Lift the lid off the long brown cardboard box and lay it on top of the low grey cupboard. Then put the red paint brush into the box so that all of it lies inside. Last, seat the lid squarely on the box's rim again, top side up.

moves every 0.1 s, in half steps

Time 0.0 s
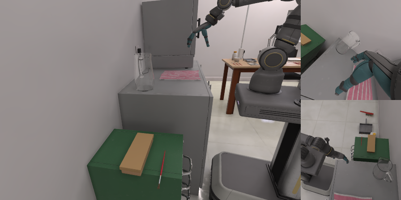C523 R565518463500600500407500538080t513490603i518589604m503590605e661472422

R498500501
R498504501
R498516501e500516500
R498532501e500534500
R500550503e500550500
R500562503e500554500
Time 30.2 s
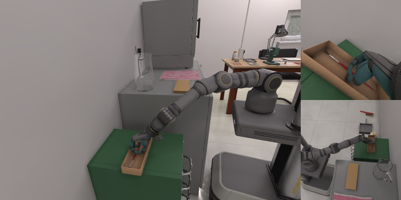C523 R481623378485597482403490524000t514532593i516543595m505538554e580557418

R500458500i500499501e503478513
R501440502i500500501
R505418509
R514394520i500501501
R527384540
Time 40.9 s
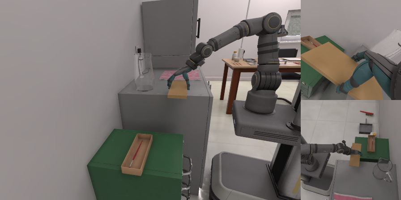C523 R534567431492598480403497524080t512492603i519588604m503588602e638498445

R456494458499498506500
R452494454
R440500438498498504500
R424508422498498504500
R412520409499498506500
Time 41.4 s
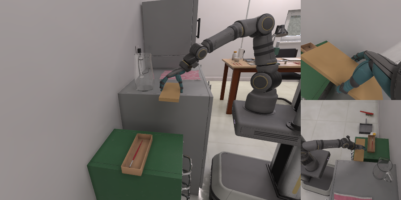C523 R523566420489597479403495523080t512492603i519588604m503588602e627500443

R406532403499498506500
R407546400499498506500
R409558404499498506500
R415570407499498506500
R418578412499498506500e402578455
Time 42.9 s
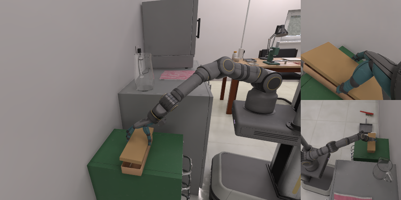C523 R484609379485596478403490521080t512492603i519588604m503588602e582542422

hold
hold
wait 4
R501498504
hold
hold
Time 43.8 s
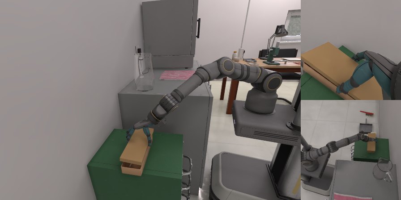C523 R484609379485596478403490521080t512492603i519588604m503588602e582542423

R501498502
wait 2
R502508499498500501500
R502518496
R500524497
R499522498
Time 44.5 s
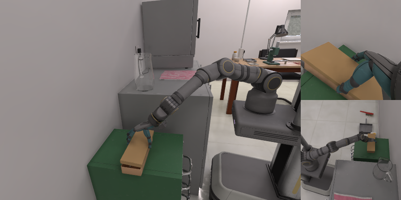C523 R484612379485596478403489521080t512492603i519588604m503588602e582543422

R497514500
R495508497
R493504495
R493502495
R493504498
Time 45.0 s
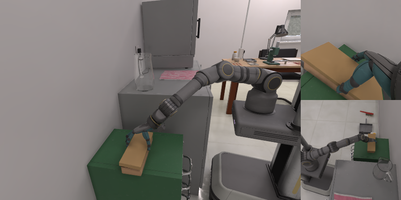C523 R483614378484596478403489521080t512492603i519588604m503588602e581546421

R497508500
R498510501499500498500
R500510500
R498512501501500494500
R497512500501500492500
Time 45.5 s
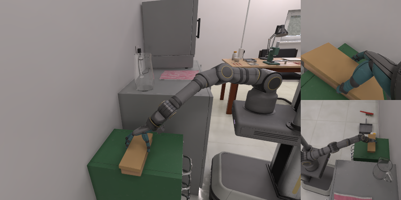C523 R482616378486596478403491521080t512492603i519588604m503588602e581549420

R498512501501500489500
R498510501501500489500
R500506503501500492500
hold
hold
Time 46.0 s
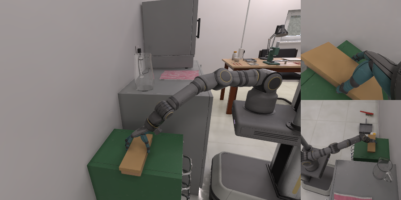C523 R482618378492597478402497521080t512492603i519588604m503588602e580554419

R501500502
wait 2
Rt500502500i500499500m500499500
Rt499500500i500499500m500499500
Rt500499500i500501500m500501499
R500496500t500498500i500502500m500502499
R501486502t500498500i500503500m500503498
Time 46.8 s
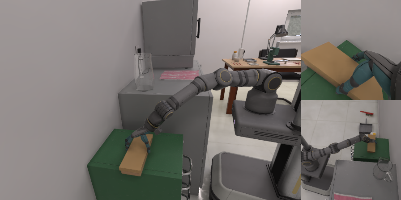C523 R482618378492597478402497521080t512490603i519590603m503589601e580554419

R501472502t500497500i500503500m500503499
R505444503t500492497i499507497m500511496
R512418506t501494497i499504497
R529398510t501497498i499501499m500508498
R547394516m500502500e526398545
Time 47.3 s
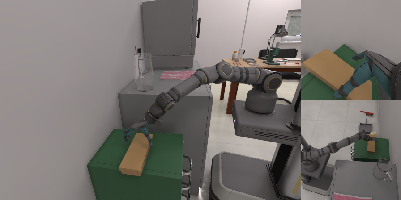C523 R484607378492597478402497521080t513484600i518593602m503600597e581545422

R551410518m500499502e531406545
R544432516t500501500i500503498m500497502
R527460511i500503498m500497503
Ri500503498m500496503
R505494503i500503498m500496503
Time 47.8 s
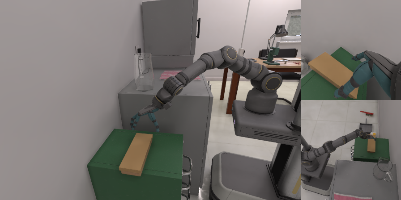C523 R491594381492597478402497521080t513485600i518591603m503598601e586531428

R501498502
hold
hold
hold
hold
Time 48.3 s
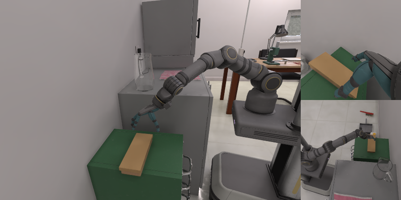C523 R492594381492597478402497521080t513485600i518591603m503595603e587531428

hold
hold
hold
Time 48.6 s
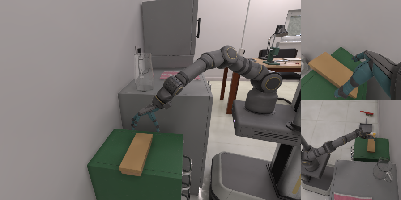C523 R492594381492597478402497521080t513485600i518591603m503595603e587531428

hold
hold
hold
hold
hold
Ri500503498
Ri500503498
hold
hold
hold
hold
hold
hold
hold
hold
hold
hold
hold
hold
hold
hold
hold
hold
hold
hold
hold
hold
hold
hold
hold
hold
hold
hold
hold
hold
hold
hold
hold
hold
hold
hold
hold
Ri500502499
hold
hold
hold
hold
hold
hold
hold
hold
hold
hold
hold
Ri500501499
Ri500501499
hold
Ri500503498
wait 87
done
